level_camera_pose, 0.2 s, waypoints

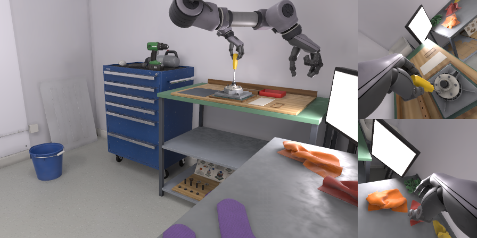R 441 124 1008, 0 100 0, 100 0 -3, 41, tips 15 19 124, 23 75 126, 5 75 125, -11 40 66, -27 38 59. L 370 137 1867, 3 100 5, -79 -1 62, 20, tips 14 -28 124, 22 -64 125, 5 -62 125, -12 -43 56, -28 -40 50. Base. Camera 1243, 0 29 96, 100 -1 0
R610531502500600500600500497041t500500500i500500500m500500500r500500500l500500500 L592534717503600505421499562020t500500500i500500500m500500500r500500500l500500500 B500500500

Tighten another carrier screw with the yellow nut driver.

R610531502500600500600500497042m500501500 L592535717504600502462499592005t505463484i498523490m500514494
